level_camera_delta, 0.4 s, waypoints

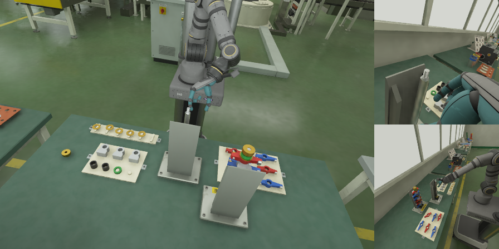R 85 431 577, 3 87 -49, -99 -4 -14, 27, tips 13 12 104, 13 66 105, 6 37 62. Base. Camera 721, 7 66 75, 100 -10 0

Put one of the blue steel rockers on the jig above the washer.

R621644510494460505499t500500500i500500500m500500500
